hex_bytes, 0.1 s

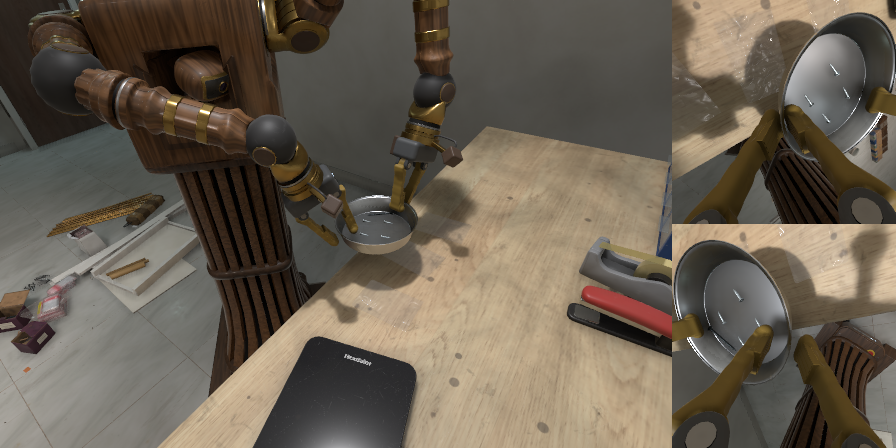R -17 403 501, 42 90 13, -86 44 -27, 24. L 99 403 575, -28 91 -31, -62 -42 -66, 3. Camera 499, -4 61 79, 100 6 0

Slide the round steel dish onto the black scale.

8048027C8800800800C28800800800800800800FFF
